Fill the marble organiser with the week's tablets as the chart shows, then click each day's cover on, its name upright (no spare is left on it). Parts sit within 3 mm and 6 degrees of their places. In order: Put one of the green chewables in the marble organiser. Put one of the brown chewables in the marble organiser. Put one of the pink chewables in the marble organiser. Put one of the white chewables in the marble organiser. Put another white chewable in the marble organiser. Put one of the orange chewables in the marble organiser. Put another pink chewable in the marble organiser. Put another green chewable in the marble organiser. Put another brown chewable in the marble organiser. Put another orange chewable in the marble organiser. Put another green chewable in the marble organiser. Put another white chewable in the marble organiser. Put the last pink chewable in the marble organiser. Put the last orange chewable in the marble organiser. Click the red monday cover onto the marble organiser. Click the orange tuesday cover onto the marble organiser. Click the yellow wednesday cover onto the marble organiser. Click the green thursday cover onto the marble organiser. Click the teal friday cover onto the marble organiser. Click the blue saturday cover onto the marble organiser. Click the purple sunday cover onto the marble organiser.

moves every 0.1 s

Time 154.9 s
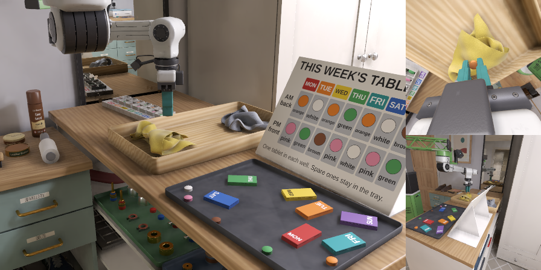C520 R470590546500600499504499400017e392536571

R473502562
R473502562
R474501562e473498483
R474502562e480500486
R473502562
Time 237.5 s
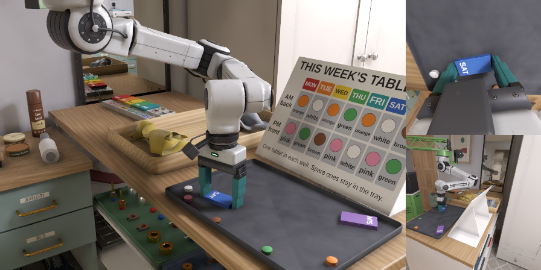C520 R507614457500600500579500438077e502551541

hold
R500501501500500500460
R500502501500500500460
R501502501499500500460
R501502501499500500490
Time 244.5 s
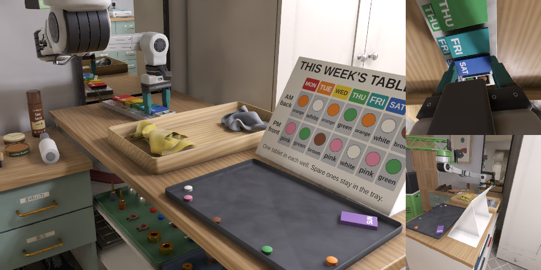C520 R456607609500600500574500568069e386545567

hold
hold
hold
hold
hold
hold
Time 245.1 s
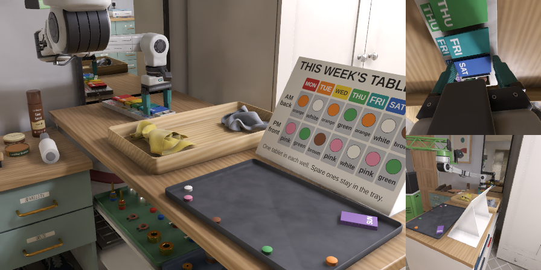C520 R456608609500600500574500567079e387545567

R501490501
R502476500
R506465493500501500500
R512462484500503500500e496475503
R521472472500506500500e500479504
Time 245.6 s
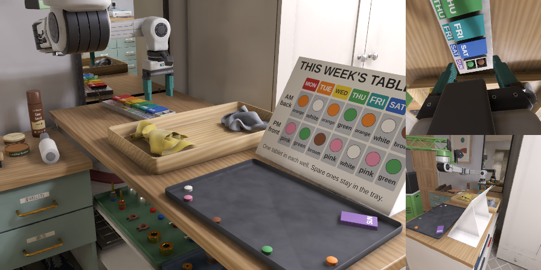C520 R460592604500600501576499565079e386538568

R528486461499508500500e506489505
R534497453499509500500e513497507
R536500449500509500500e519499509
R537502447500510500500e522501510
R537502447499510500500e529500512
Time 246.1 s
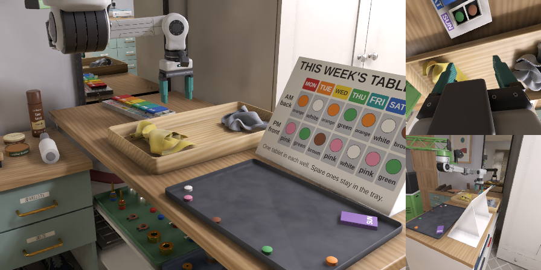C520 R478590578500600501586499551079e394537572

R537503447499510500500e536499513
R537502447499510500500
R538501448499510500500
R538502448500510500500
R538502447500510500500e558499507
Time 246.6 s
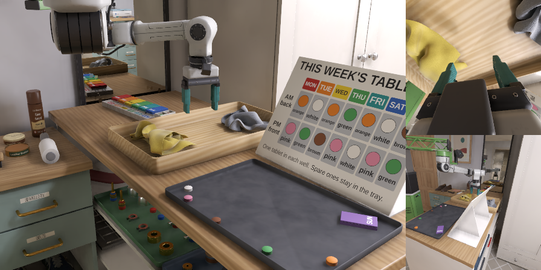C520 R495590553500600501593500537079e418539579

R537502447499510500500e561498503
R537502448499510500500e563498499
R537502447499510499500e566499493
R538502447500510499500e568498488
R538502448500510500500e568498483
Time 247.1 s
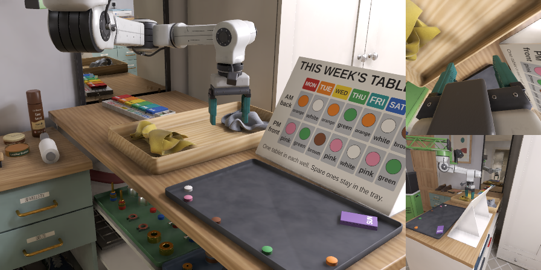C520 R517590522500600501598500517079e452540577

R538502448500510500500e567496478
R537502447499510500500e564496473
R537501447499510499500e561497467
R537501447500510499500e558494464
R537502447500510500500e555493460
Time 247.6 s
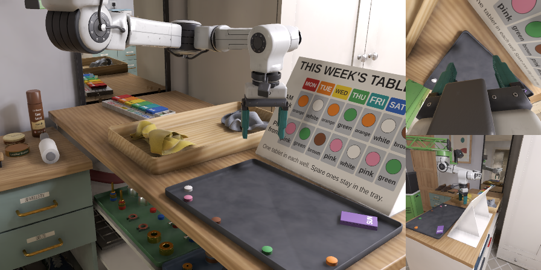C520 R536590493500600501600500499079e485539562

R538502447499510500500e551494456
R538501448499510499500e546495453
R537501448500510499500e542493451
R537502448500510499500e540491446
R538502447500510499500e535490445
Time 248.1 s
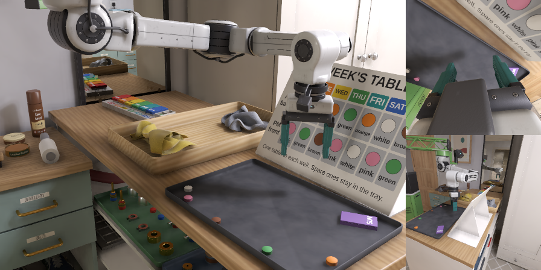C520 R556590465500600501598501481079e509537537

R538501447499510500500e531492441
R537502448499510500500e526492440
R535510452500509499500e520495441
R532519457500509499500e515500442
R525529467500507499500e508507453
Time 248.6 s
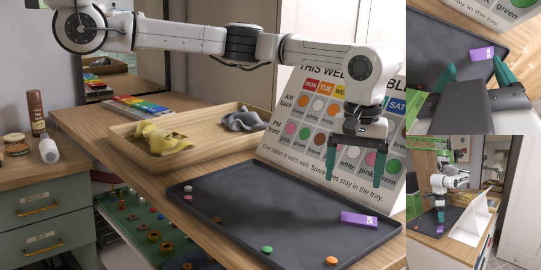C520 R572594441499600500594501466079e521536506

R517536479500504499500e503513466
R510534491499502499500e501512481
R505526499
R502514502
R501506502
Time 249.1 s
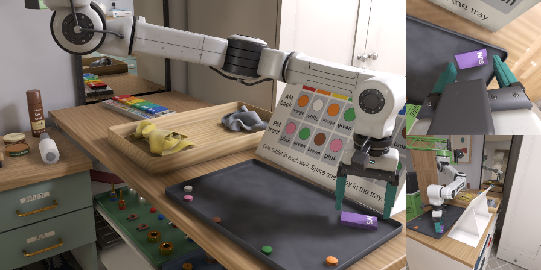C520 R577607435500600500592500462079e522542496

hold
hold
R499511501500498500500
R498519501500496500496
R498519501
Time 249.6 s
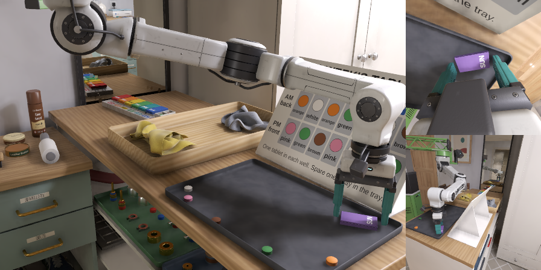C520 R576611435500600500593500464079e521544496

R500512501
hold
hold
R500502501500499500500
R500502501500499500460
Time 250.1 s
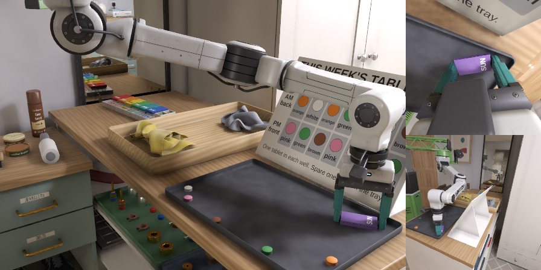C520 R576614435500600500594500466071e521546496

R500502501500500500460
R501501501500500500490
R501501501500500500490
R501501501500500500490
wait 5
R500489501
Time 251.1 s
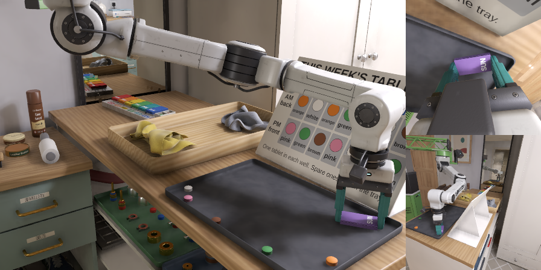C520 R576613435500600500594500466069e521546496

R499475502500501500500
R495461508500503500500e503475516
R489454517500506501500e502471525
R481459531500510501500
R474470542500514501500
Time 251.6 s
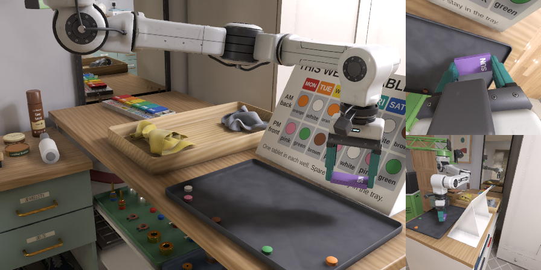C520 R570593444501600500590500456069e521536508

R468485551500517501500
R465496555500519501500e478496559
R463502557500520501500e473498558
R463502557500520501500e468496557
R463502556500520501500
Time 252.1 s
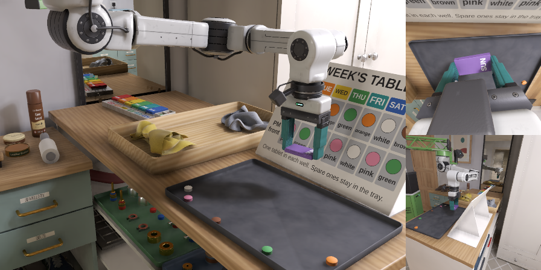C520 R551590472501600500569499428069e508536539

R463502556500520501500
R463503556500519501500
R463502557500519501500e453496544
R463502557500520501500e449493541
R464502557501520501500e446491538
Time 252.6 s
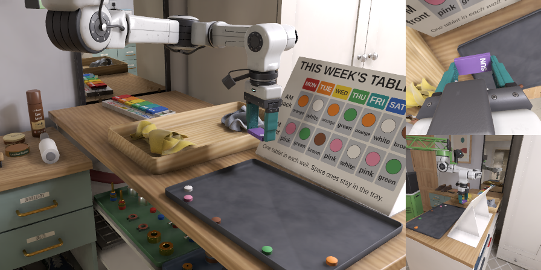C520 R531590501500600500540500408069e483536564

R464502556501520501500e443491534
R464502556500519501500e437492531
R463502556500519501500e434493526
R464502556500519500500e434492519
R464502556500519500500e434492513
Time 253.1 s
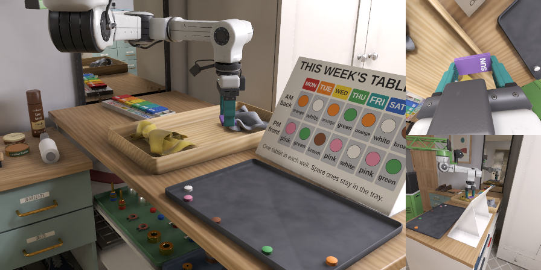C520 R512590530501600500505500400069e449534578

R464502556500520501500e434489509
R464502555500520501500
R464502555500519500500
R464501556500519500500
R464502556501520500500e446501490
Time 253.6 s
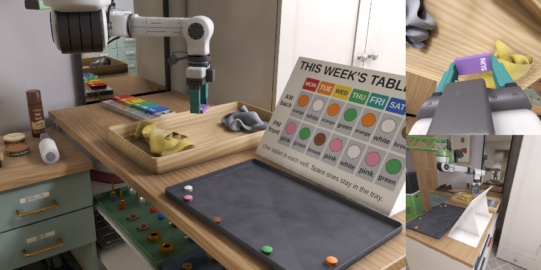C520 R494590556500600499474499403069e415532579

R465502556501520501500e451506488
R464502556500519501500e456505487
R464502556500519500500e463501487
R465503555501519500500
R467508551501519500500
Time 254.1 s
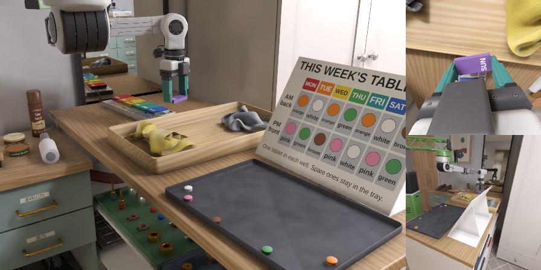C520 R473590587500600500439500420069e394535572

R470516546500517500500
R477525536500513500500
R485530525501509500500
R493528513
R498521505
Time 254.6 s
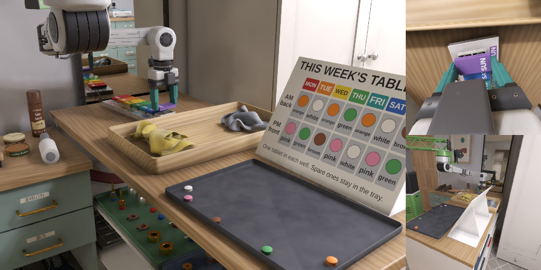C520 R463602601500600500427500432069e388541569

R501512502
hold
hold
hold
R501504500501500502500
R501506501
